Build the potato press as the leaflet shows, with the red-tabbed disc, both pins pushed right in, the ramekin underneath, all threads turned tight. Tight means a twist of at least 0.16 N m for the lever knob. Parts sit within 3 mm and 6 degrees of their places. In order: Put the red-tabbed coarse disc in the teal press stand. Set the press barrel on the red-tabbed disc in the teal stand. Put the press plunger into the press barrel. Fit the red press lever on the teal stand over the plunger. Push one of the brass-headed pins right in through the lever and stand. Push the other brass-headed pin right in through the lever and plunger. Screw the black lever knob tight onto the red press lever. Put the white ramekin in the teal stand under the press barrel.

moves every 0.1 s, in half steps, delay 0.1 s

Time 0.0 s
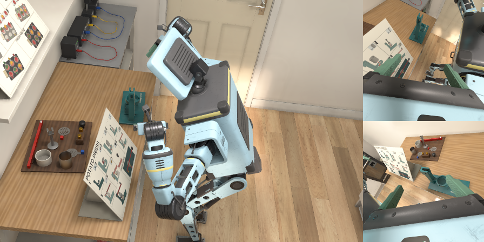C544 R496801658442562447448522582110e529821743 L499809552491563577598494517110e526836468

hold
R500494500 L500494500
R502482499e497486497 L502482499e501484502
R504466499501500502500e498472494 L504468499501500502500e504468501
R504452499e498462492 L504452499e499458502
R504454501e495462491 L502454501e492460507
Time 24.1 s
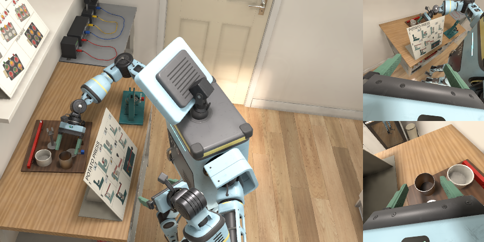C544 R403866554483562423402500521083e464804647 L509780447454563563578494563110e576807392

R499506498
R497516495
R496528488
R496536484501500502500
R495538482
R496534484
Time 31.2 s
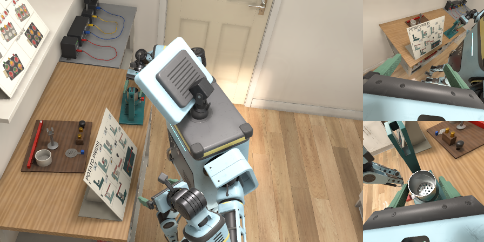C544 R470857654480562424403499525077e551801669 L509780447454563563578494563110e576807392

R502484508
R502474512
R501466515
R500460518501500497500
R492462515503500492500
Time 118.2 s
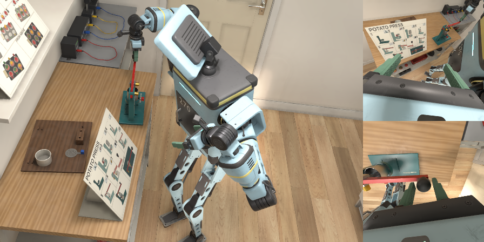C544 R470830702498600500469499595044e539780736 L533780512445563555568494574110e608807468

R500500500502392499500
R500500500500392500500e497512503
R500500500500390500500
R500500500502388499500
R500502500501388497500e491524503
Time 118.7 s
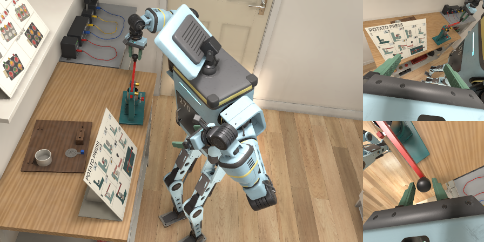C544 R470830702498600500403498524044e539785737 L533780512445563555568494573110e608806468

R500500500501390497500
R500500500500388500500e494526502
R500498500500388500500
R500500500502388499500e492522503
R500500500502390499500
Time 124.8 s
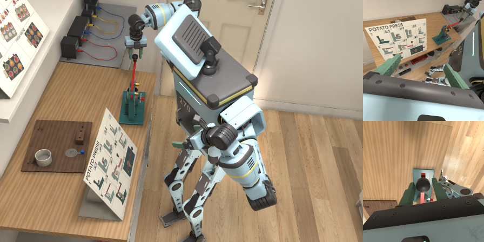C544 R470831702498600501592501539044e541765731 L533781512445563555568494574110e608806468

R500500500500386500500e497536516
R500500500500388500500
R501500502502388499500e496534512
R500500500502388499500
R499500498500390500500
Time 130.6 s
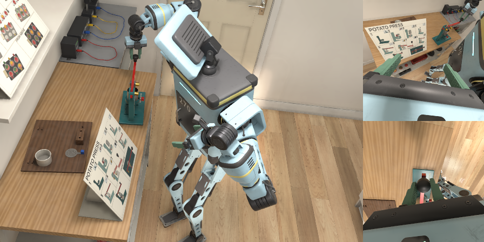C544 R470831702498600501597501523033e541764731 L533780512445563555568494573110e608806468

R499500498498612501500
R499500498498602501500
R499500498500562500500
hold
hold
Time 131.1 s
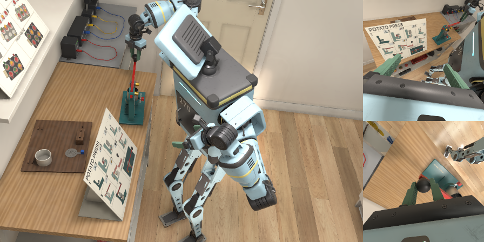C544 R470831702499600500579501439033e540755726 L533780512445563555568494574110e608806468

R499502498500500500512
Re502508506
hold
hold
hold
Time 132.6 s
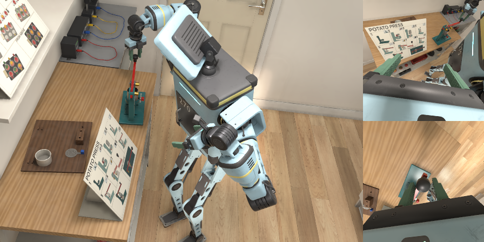C544 R470831702499600500568501573045e541770733 L533780512445563555568494573110e608807468

R500500500500388500500
R500500500502388499500e495530510
R500500500502388499500
R500500500500388500500
R500500500500390500500e496530506
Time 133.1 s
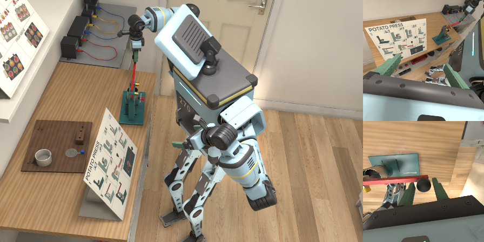C544 R470831702498600501471499596045e540779736 L533780512445563555568494573110e608806468

R498500501500388500500
R498500501502388499500
R500500500502388499500e493526504
R500500500502388499500
R500500500500388500500e493526504
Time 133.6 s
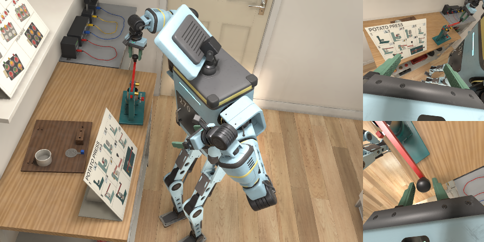C544 R470831702498600501403498524045e538786737 L533780512445563555568494574110e608807468

R500500500500388500500
R501500502502390499500e492524503
R500502500501388497500
R500500500501388497500
R500500500500390500500e494522502
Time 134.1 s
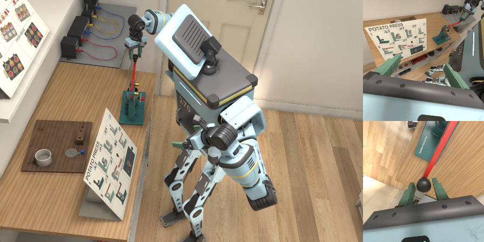C544 R470831702498600500430499428045e537792738 L533781512445563555568494574110e608807468

R500500500500390500500
R500500500502416499500
R500500500502460499500
hold
hold
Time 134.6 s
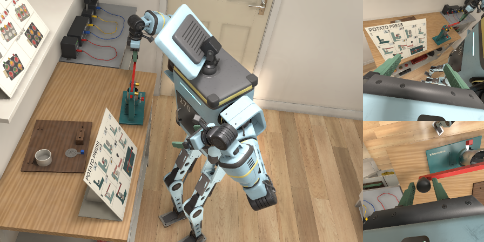C544 R470831702498600501502501400045e536795739 L533780512445563555568494573110e609806468

R500500500500502500496
hold
R500500500500500500496
hold
R500500500500500500496
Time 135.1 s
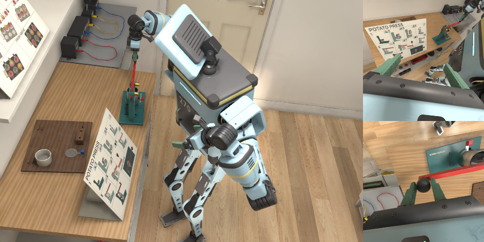C544 R470831702498600501502501400037e536795739 L533780512445563555568494573110e609806468

hold
R500500500500500500496
hold
hold
R500500500500530500500e502502499
R500500500500574500500
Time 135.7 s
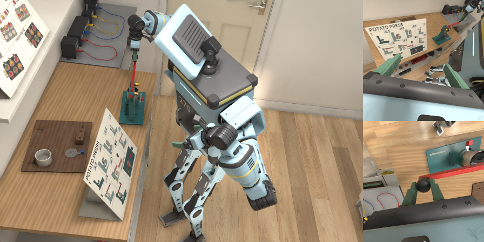C544 R470831702498600501499501400033e536795739 L533780512445563555568494574110e609806468

R500500500498602501500e506486498
R500500500498610501500
R500500500498610501500e508480499
R500500500498612501500
R500500500501612502500e508482497
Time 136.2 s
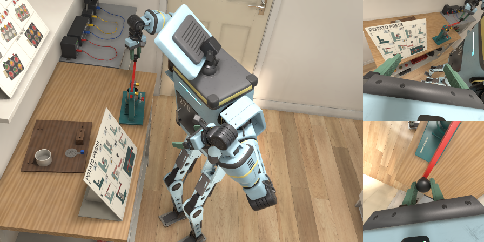C544 R470831702499600500419499442033e537791738 L533780512445563555568494573110e608806468

R500500500501612502500
R500500500499610503500
R500502500498610501500e506478498
R500502500500612500500
R500502500500612500500e505478496
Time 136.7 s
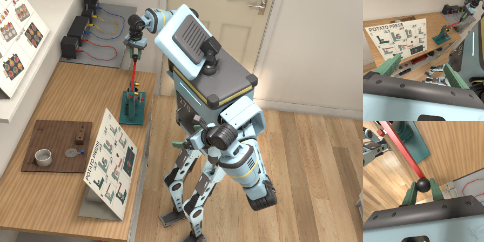C544 R470831702499600500408499540033e539785737 L533780512445563555568494573110e608806468

R500502500500612500500
R500502500501612502500e506476494
R500502500501612502500
R500502500501612502500
R500502500500612500500e504472492
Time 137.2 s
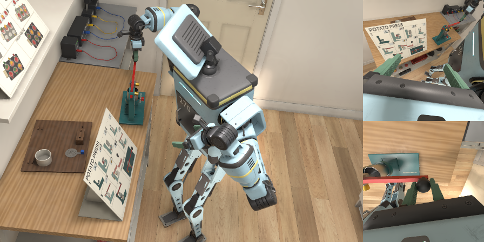C544 R470831702499600500488500599033e540778736 L533780512445563555568494573110e608806468

R500502500500610500500
R500500500500612500500e501472491
R499500498500614500500
R499500498500614500500
R499500496498614501500e502468487
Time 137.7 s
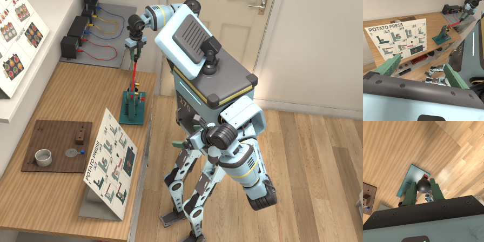C544 R470831703499600501579500562034e541770734 L533780512445563555568494573110e608806468

R499500496499614503500
R499500498498614501500
R499500498498584501500e500474487
R498500501500542500500
hold
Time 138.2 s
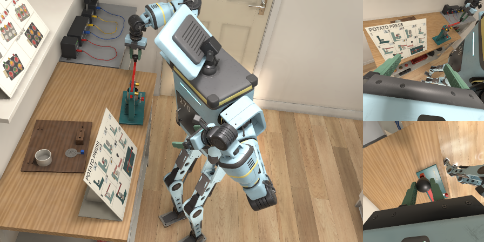C544 R470831702498600500598502479033e541761730 L533780512445563555568494574110e608806468

hold
R500500500
hold
R500500500500502500513
hold
R500500500500500500500
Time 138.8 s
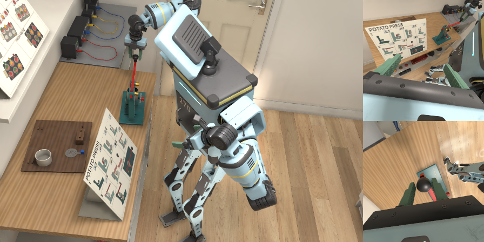C544 R470831702499600500597501477046e541761729 L533780512445563555568494573110e608806468

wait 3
R500500500500500500494
hold
hold
R500500500500500500494
hold
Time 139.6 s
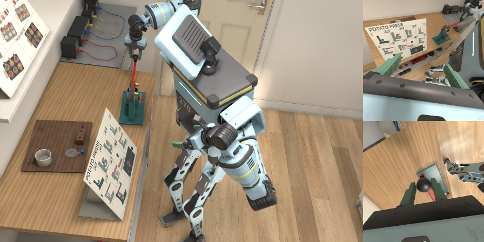C544 R470831702499600501597501477040e541761729 L533780512445563555568494573110e608806468

R500500500500500500494
hold
hold
R500500500500510500500
R500500500500550500494
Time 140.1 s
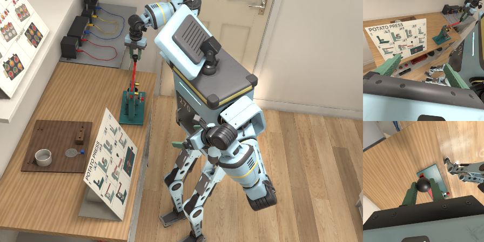C544 R470831702499600500597501477033e541761729 L533780512445563555568494573110e608806468

R500500500500580500500e499474485
R498500501500560500500
R498500501500526500504
hold
hold
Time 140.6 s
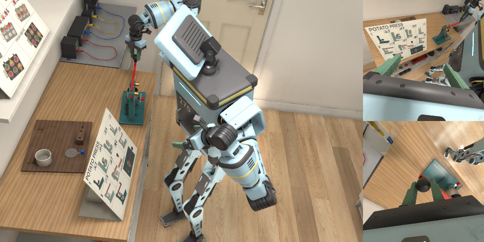C544 R470831702499600501581501441033e540757727 L533780512445563555568494574110e608807468

R498500501501502502504
hold
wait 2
R500500500500502500514
hold
hold
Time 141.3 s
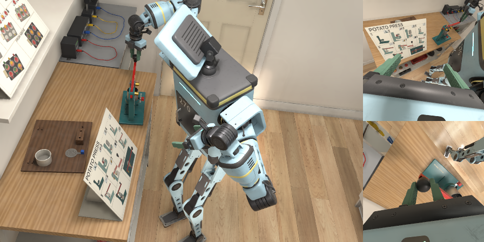C544 R470831702499600501581501441032e540757727 L533780512445563555568494573110e608807468

hold
hold
hold
R500494500500500500540e504508505
R500486500e505516509
R498472501e506522513
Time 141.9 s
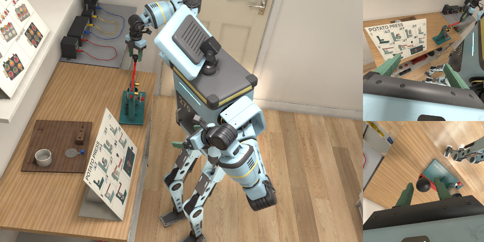C544 R470831702499600501580502440061e541757727 L533780512445563555568494573110e608807468

R496462501e505528515
R493458498499496503500e501536516
R488460496497492503500e496540518
R482468491494486506500e490544520
R478480486491482510500e489538517
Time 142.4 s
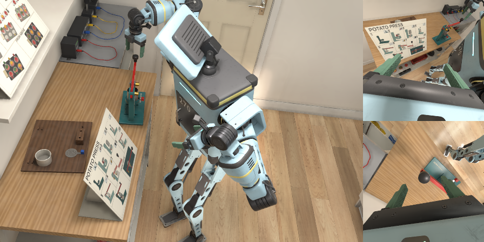C544 R468821701497600499582502442086e541765731 L533780512445563555568494574110e608807468

R474494479488476515500e492534513
R474506473486472515500e492536513
R473512469485468518500
R474514469485468518500
R474514469485468518500
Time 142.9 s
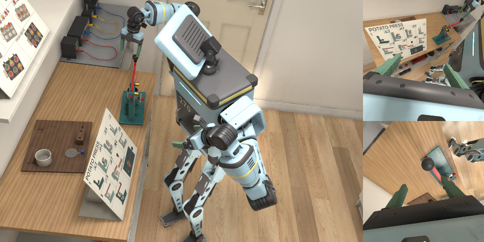C544 R462820696486598486592508462086e539776735 L533780512445563555568494573110e608806468

R474512469487470517500
R474512469487470517500
R476512468487470517500
R474512469487470517500e481538506
R471514465487468517500
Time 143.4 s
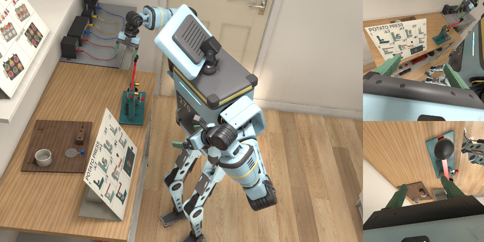C544 R455823687477592469597520488086e536784738 L533780512445563555568494573110e608806468

R468514462489468518500
R465514459489468518500e469512502
R464514457489468518500e465512502
R465514459492468520500e460520501
R465514459492468520500
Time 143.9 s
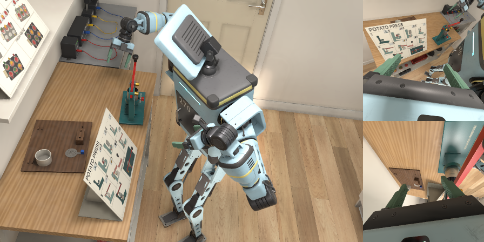C544 R446827677475584452592536515086e528791739 L533781512445563555568494574110e608807468

R464514457490468520500
R462516456490470520500
R461516454492468520500
R459516455492470520500
R459516455493472522500e448518490
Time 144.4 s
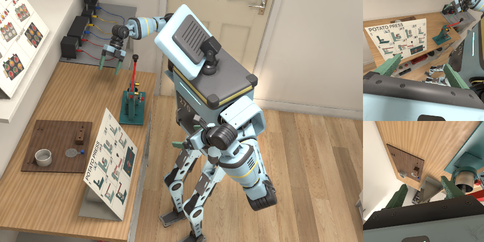C544 R436832665476575439576554537086e515796738 L533780512445563555568494574110e608806468

R458518451493472522500e442518486
R455518448493470522500
R452520447493470523500
R451520443494470525500
R450524441494472525500
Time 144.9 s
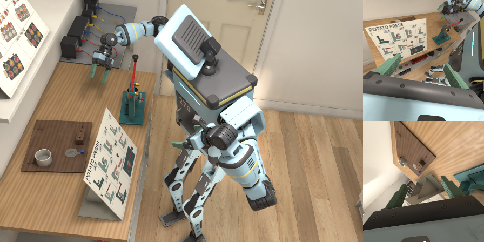C544 R424836652481567428551570551086e499799734 L533780512445563555568494574110e608807468

R450524439494474525500
R447526438495474527500
R446528436495474527500
R446528436495476527500
R448528435495478529500
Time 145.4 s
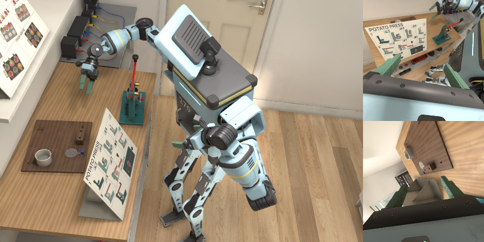C544 R410843635485559420518581556086e479799724 L533780512445563555568494574110e608807468

R450530433496480531500
R449532431496482533500e439504438
R448532427497484535500e441508433
R448530427495484535500
R452534428498486537500
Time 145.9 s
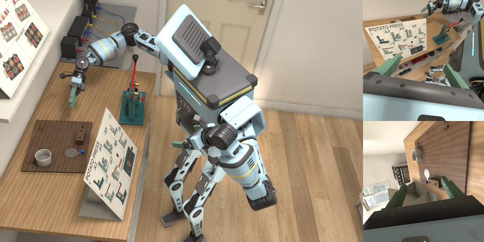C544 R396851616485551416484583553086e462800708 L533780512445563555568494573110e608806468

R455532431500490538500
R462526431500492538500
R465524434500494538500
R470522436503496539500
R473520439505500539500
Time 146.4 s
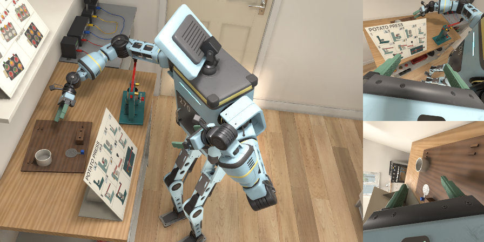C544 R384859597477545414452572550086e453809692 L533780512445563555568494574110e608806468

R479512446507502538500
R485508450508502535500
R491504455510502535500
R495502455512504534500
R502494455516506535500
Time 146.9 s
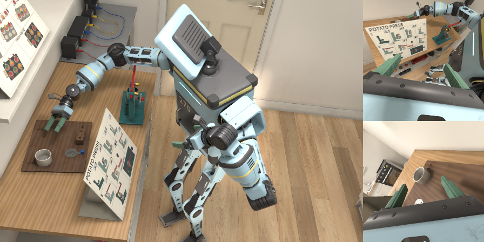C544 R379863583462541417431548554086e450814681 L533780512445563555568494574110e608806468

R507488458518506534500
R512482460519506531500e479422452
R515484463520508529500e482416441
R511492465521508525500e488432434
R506502462518506521500e493464435
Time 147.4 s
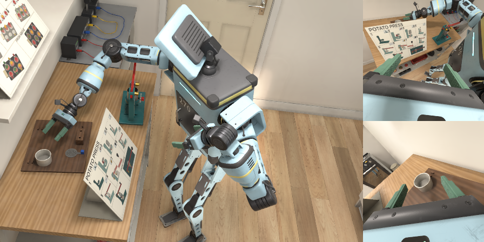C544 R381859571446540426425516564086e445799670 L533780512445563555568494574110e608807468

R499518460513504514500e495500442
R493532462508502510500e496526453
R490534465504502505500e500540464
R488536472
R490526482
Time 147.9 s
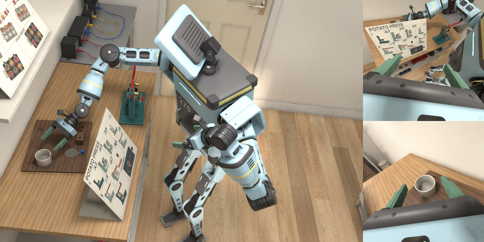C544 R381864561438540432426500567086e444800656 L533781512445563555568494573110e608807468

R495520491
R497506497
hold
hold
hold
R497506497
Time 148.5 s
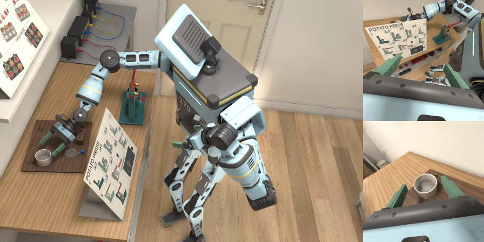C544 R379868558438540432426500567086e444804653 L533780512445563555568494573110e608806468

R494514494
R488526489
R484534484
R485536480
R486532484
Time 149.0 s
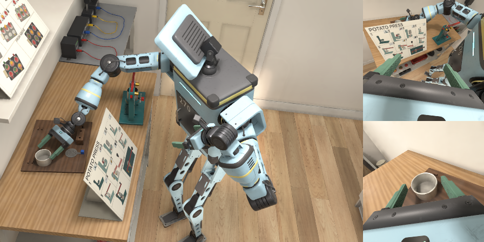C544 R377873556438540432426500567086e445810649 L533780512445563555568494574110e608806468

R490522489
R496512495
R497504499
hold
hold
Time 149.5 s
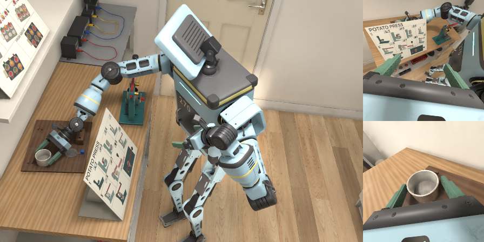C544 R374879554438540432426500568086e447816645 L533780512445563555568494574110e608806468

R500500500500500500460
R500500500500500500460
R500500500500500500460
R500500500500500500490
R500500500500500500490
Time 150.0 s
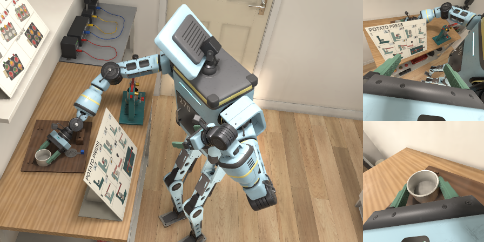C544 R374879554438540432426500567071e447817645 L533780512445563555568494573110e608806468

R500494500500500500490
R500486500
R500472500
R500460500
R500440500
R499428503
